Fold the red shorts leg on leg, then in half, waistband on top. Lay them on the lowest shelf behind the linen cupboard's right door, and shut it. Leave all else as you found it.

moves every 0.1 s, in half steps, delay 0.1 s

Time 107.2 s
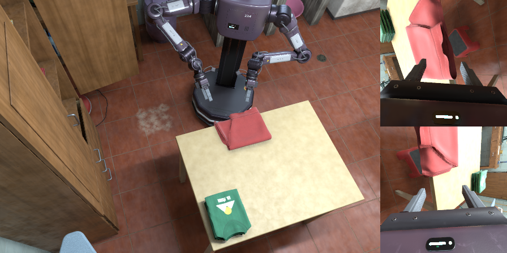C563 R547893499539563433519423438080e468819593 L606913512486571431514570570075e692881579

L503500501
hold
hold
hold
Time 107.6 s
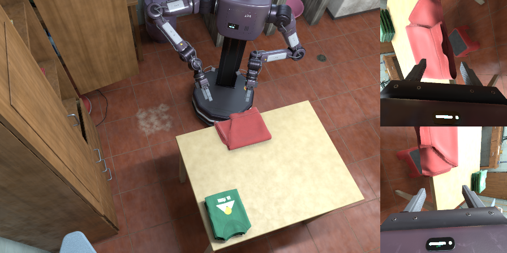C563 R547894499539563433519423438080e468819592 L607913512486571431513570570075e687886587

R511510508495500498500 L500506509494496501500
R523522513487502498500 L504512516487492500503
R528530515484502499500 L505516518484492499500e484512517
R531530516483502498503 L507516517482490500504e481516541
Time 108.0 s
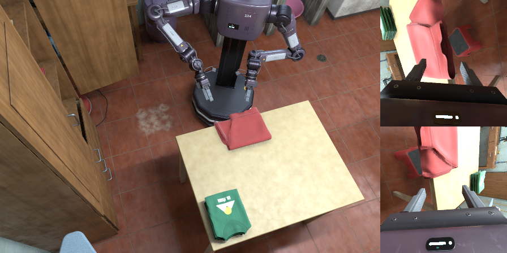C563 R550897501539559429517420443080e468823591 L607915514489566426511575565075e685888588

R533532516482502496500e509546486 L507518517480488501500e478516552
R533534516480502497500e511558487 L507518514480488501506e478514554
R534538514480502497500e517562480 L506520512480488501500e478512552
R536538513480504497500e523568479 L506520511478488500500e476510549
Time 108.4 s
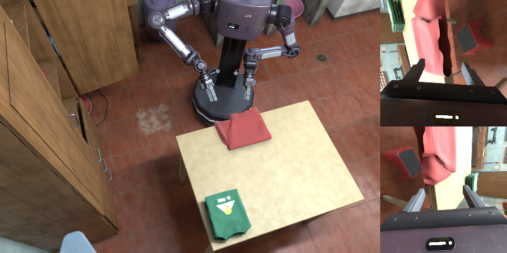C563 R556904503539549422515413453083e470831589 L608919517494556418506583556081e682890597

R537538515478504498500 L508518507478488500500e472508546
R538538516478504496500e535578480 L507518505479486502504e468508543
R539536514478502496503e541578483 L506518503477486503500e465508541
R538536512478502496500 L505516502476488501500e461508538
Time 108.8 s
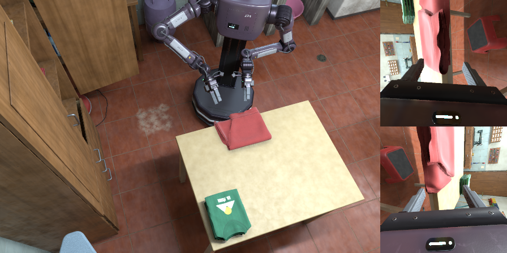C563 R565914507538534414512406468083e478851584 L609924518503540408500592540085e674892610

R537536510479504495500 L504516500477490499500e458508533
R538536507481504494500 L504516498478490498500e456506528
R538534500484502495500 L505514493478490498500e453506522
R539532493484500495500 L504512491478490498500e453506518
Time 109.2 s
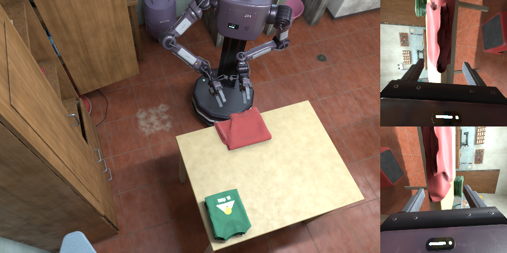C563 R572921508538521410508402481086e487863581 L610927518511525404498597525085e667893615

R537530490486502494500 L505510488480492497500e453506513
R535528489487502493500 L506510486483492498500e453504509
R533524490488502495500 L506510486483492498500e458506497
R528520490489502497500 L504508487486494498500
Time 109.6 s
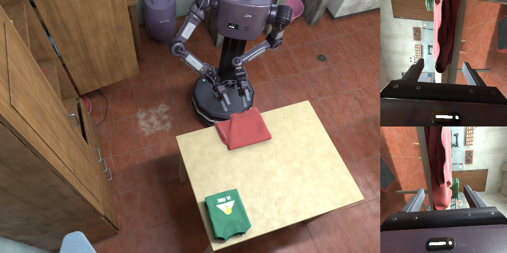C563 R580928506538509408503400492086e500874580 L611930515518510402499599510085e657894619

R517512493 L503504492491496500500
R506504499497500499500 L502500499497498499500
L501498502
hold
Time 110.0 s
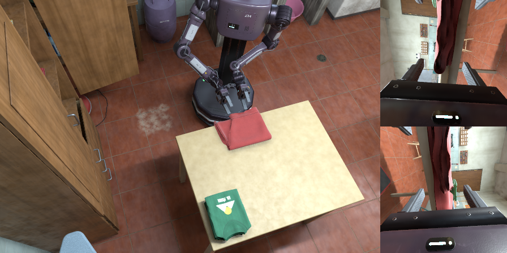C563 R584931504537503407501400497086e507879580 L612931513521503402500600503085e652895617

hold
hold
R500498500
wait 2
R500500500
hold
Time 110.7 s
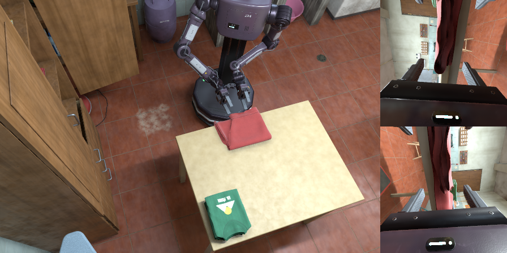C563 R584931504537503407501400497086e506879580 L612931513521503402500600503085e652895617

hold
R504500491 L503500489
R510500479 L509500478
R511500469 L511500469
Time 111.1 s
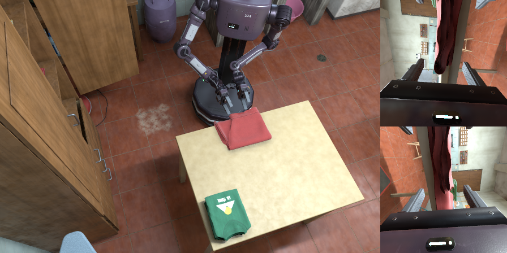C563 R584931503537503407501400497086e507879580 L612931512521503402500600503085e652896616

R512500467 L512502467
R510500468 L511502465
R513500468 L512500467501502502500
R511498469 L509500470
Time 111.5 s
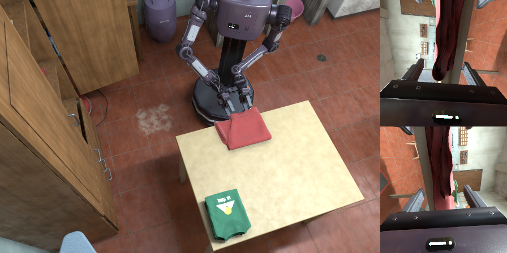C563 R587932496537503407501400497086e511879578 L614932504521503402500600503085e652897612

R509498475503498501489 L508500476500500500490
R504498487 L505500488
R499498498500500500478 L501496497498500501479
R500496504 L499494503
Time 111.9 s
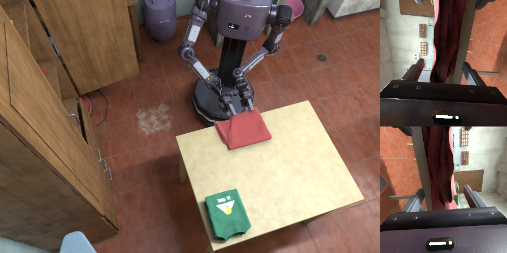C563 R589932490538504408502400496086e513878576 L616932499520504402499600504085e653897609

R500496504500500500481 L499496503500500500480
R499496503 L499496503
R499496503500500500489 L501496502500500500489
L501496502
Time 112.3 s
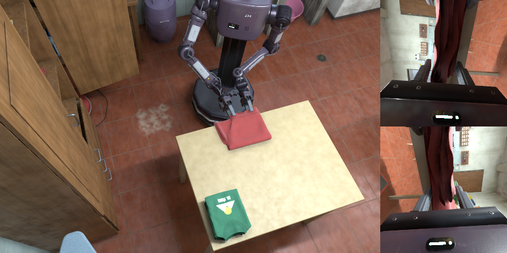C563 R588931490538504407501400496046e512878576 L616931499520503402499600503047e653897610

R501496502500500500490 L499496503500500500490
R501494502 L500496504
R499494503498500501490 L500496504500500500490
hold
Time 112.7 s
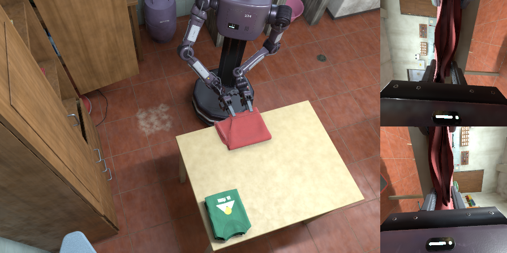C563 R588931490538504407501400496032e512878576 L616931499520504402499600503032e653897610

R499498503500500500490 L499496503500500500490
R499496503500500500490 L499496503500500500490
R500496504500500500492 L499498503500500500491
R500498504500500500492e502496495 L499498503500500500491
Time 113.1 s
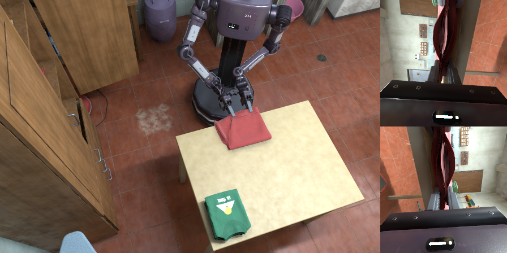C563 R588930491538504407502400497016e511878576 L616930499520504402499600503017e654897610

R499500503500500500492 L499498503500500500491
L499498503500500500493
R499500503500500500495 L502500504500500500493
R499500503500500500495 L502500504500500500493
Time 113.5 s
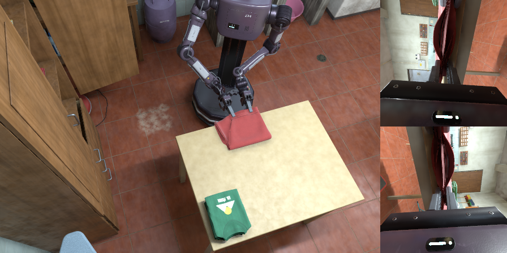C563 R588930491538503407501400497011e512877575 L616930499521503402499600503014e653897610

R501500502503500501495
hold
hold
R499500503500500500500
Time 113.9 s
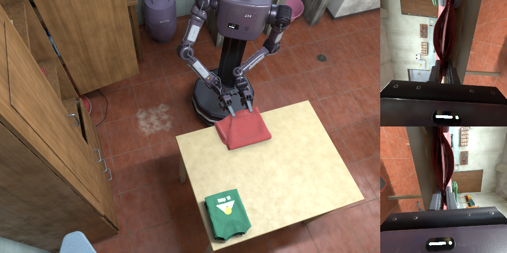C563 R588930491538504407501400497010e511877575 L616930499520503402499600503014e654897610

hold
hold
hold
R501492502 L501490502
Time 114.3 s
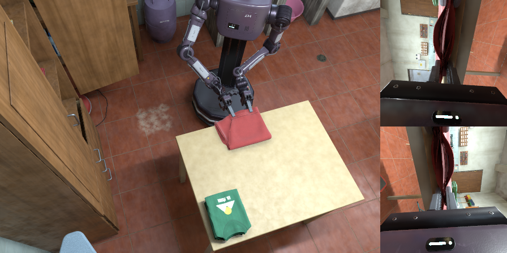C563 R588930491538503407501400497010e512877575 L616930499520503402499600503014e654897610

R501480502 L501480502
R500472500 L501472502
R499468498 L501468502500500500495
R499468498 L500468500500500500495
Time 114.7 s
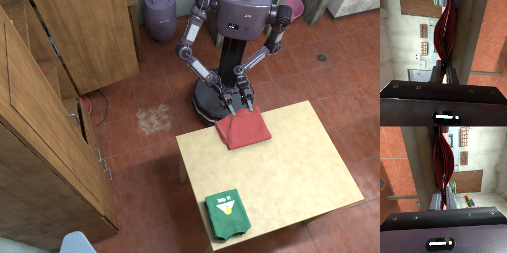C563 R588926491538504408501400496010e509876575 L616926499520504402499600504011e655897610

R502466499 L502468499498500501495
R500468500 L503468501
R500468500 L501468502
R500470500e490484489 L500470500500500500500
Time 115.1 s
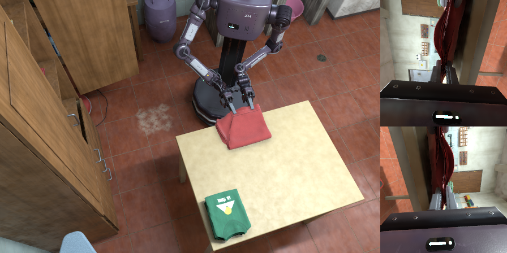C563 R588919490538504408501400496010e506873574 L616919499520503402499600503010e657896611

R500476500 L502476499
R500486500 L503486501
hold
hold
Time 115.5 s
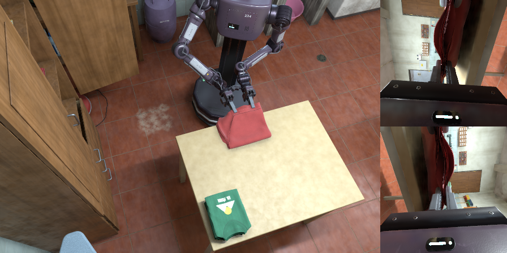C563 R589915490538504408501400496010e504870572 L616915498520504402499600503010e659896611

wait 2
R502484495 L502484495
R504468487 L505468488
R507460483 L508460485
R506458481 L507458483
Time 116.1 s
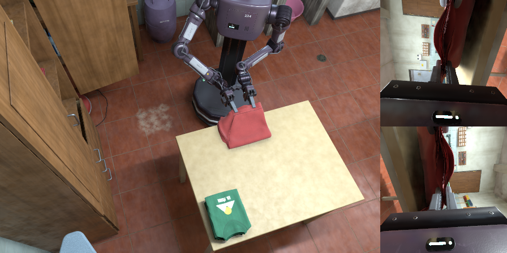C563 R589911488538504408501400496010e503869571 L617911496520504402499600504010e659896610

R507456483 L507456483
R505454484e494476485 L508454485
R504452487e492474484 L509452486
R505448488 L508450489
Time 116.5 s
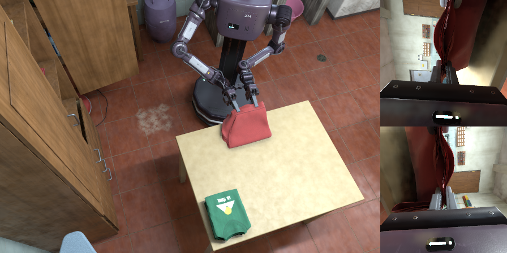C563 R591902484538504408501400496010e502864569 L618902492520504402499600504010e660896608

R503446492 L505446493
R501444493500502500500 L502442495
R497438495500504500500 L500440496498502501500
R494432497e485470492 L497434495498504501500
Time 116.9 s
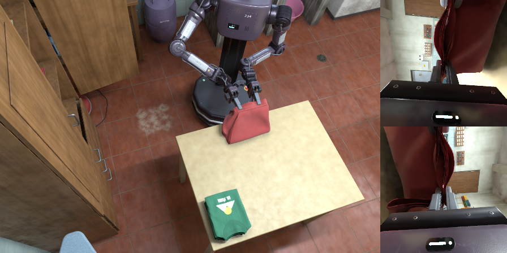C563 R591890481537504407501400496010e499859567 L619890490520504402499600504010e661897606

R492432497498504501500e483466493 L495430494500504500500
R487432496 L490432494500504500500
R485438497500504500500 L488438495
R482446496500506500500 L484446495498504501500
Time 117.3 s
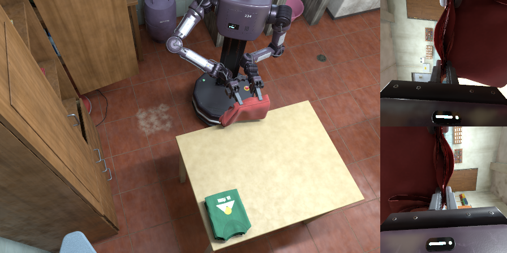C563 R589875480535504406502400496010e495853566 L617875488517504401499600504010e659897602

R477458499499510498500 L478458493498508501500
R469468500499512498500 L473468491500512500500
R455476505498516501500 L460476489500516500500
R443480507498518501500e483488511 L448480491498518501500e496500471
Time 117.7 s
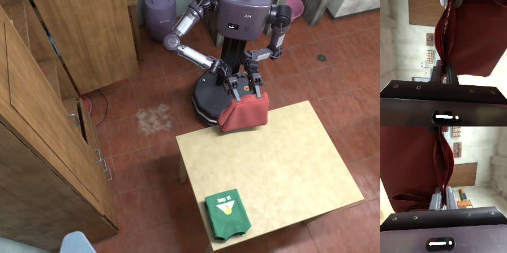C563 R583867480528504404501400496010e491850567 L612867486510504401499600504010e655898598

R435484509500518500500e478486514 L437484492498518501500
R431486511500518500500 L435488493500518500500
R434492512500518500500 L436492495500518500500
R441496513498518501500 L440496497500518500500
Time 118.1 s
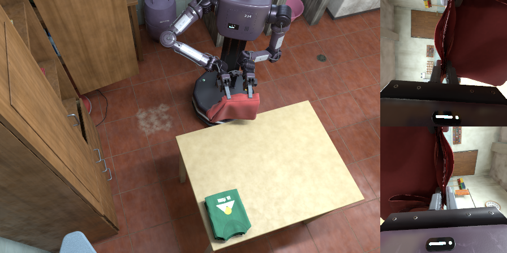C563 R567864482513504401500400496010e485847572 L596864483495504400500600504010e652898592

R446496512498518501500 L447498498500516500500
R448498513500518500500 L450500499498516501500
R451498514500516500500e493498508 L451500501498516501500
R454498515498514501500e494496505 L454500502500514500500
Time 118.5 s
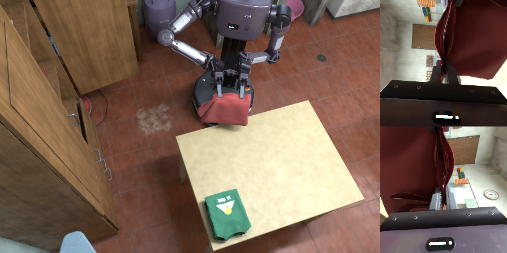C563 R557864484502504400500400496010e483848575 L586864482484503401500600503010e651898589

R456498516498514501500 L454500502500514500500
R458498515500514500500 L456500502500512500500
R461498516500514500500 L462500504500512500500
R467498515500512500500 L466500504498512501500
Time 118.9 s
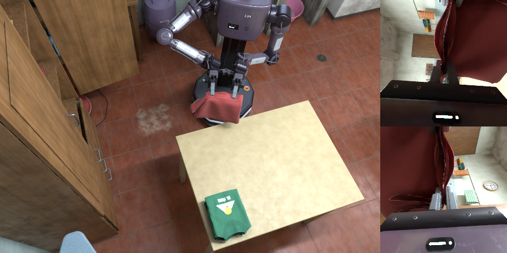C563 R547864487493504400500400496010e481848577 L576864482475504403501600504010e649898587

R482498509 L481500503
R495498503
hold
hold
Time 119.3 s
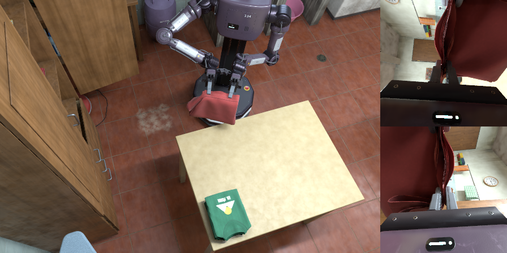C563 R543864489489504401499400496010e480848578 L572864483471503404501600503010e649897585

hold
hold
hold
hold
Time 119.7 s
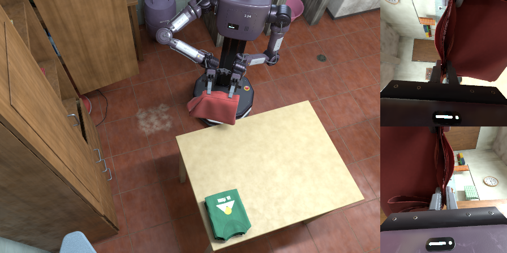C563 R543864489489504401499400496010e480848578 L572864483471503404501600503010e649897585

hold
hold
hold
hold
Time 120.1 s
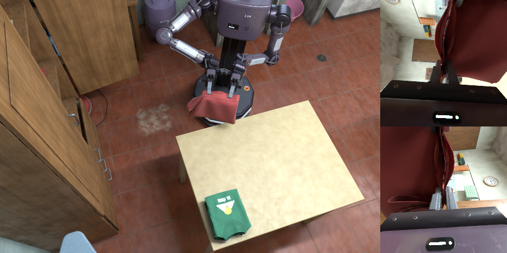C563 R543864489489504401499400496010e480848578 L572864483471503405501600503010e649897585

hold
hold
hold
hold
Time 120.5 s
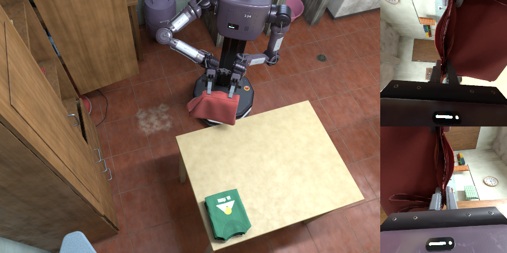C563 R543864489489504401499400496010e480848578 L572864483471503404501600503010e649897585

hold
hold
hold
hold
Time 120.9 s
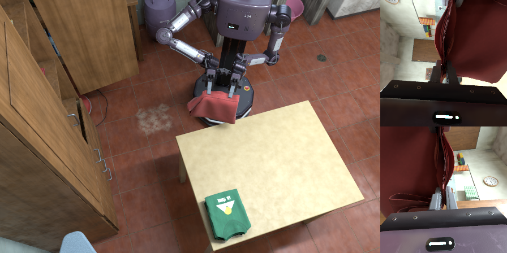C563 R543864489489504401499400496010e480848578 L572864483471503405501600503010e649897585

hold
hold
hold
hold
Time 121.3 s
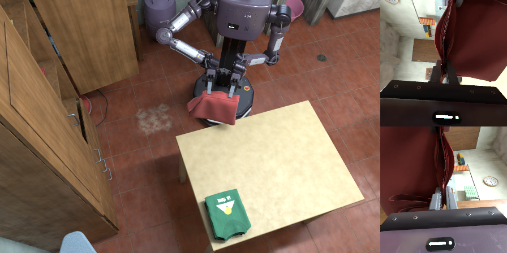C563 R543864489489504401499400496010e480848578 L572864483471503405501600503010e649897585

hold
hold
hold
hold
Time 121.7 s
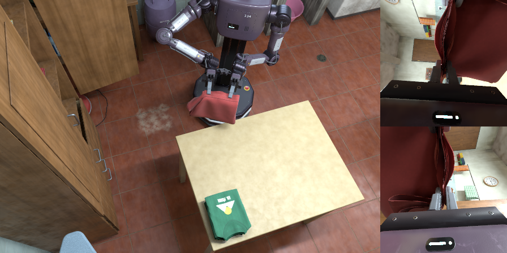C563 R543864489489504401499400496010e480848578 L572864483471503405501600503010e649897585

R521496489498496501500 L521500493500494500500
R539498475498492501500 L542500485500490500500
R546500467500488500500e510490481 L551502480500488500500
R548500466500486500500 L552504480500486500500
